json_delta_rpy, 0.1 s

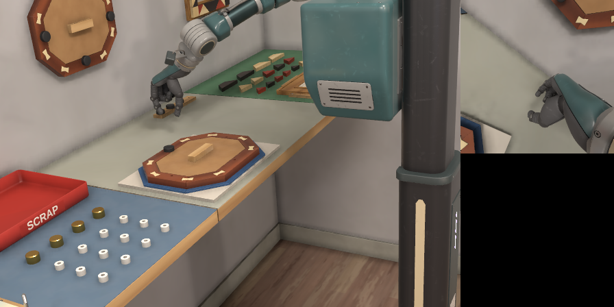R 610 -109 67, 3 0 -100, 100 1 3, 22, tips 15 21 124, 15 73 125, 7 44 74, -10 40 66, -21 39 59. Base. Camera -379 1159 577, 50 -78 -38, -86 -50 -9

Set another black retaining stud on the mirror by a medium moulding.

{"arm": {"position": {"x": 15.5, "y": -23.5, "z": 0.1}, "grip": 0.24}}
